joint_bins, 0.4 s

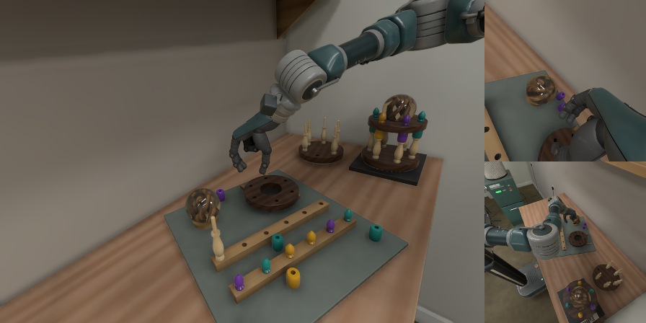R joints 91 43 -104 105 -128 59 -111, 590 -88 166, 0 0 -100, 99 13 0, 37, tips 15 21 124, 24 73 125, 6 73 125, -10 40 66, -21 39 60. Torso joints 793. Base. Camera 300 300 421, 57 -70 -44, -80 -60 -9

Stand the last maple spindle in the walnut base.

124 92 131 115 137 113 100 98 128 128 128 128 128 128 128 128 128 128 128 128 128 128 128 128 128 128 128
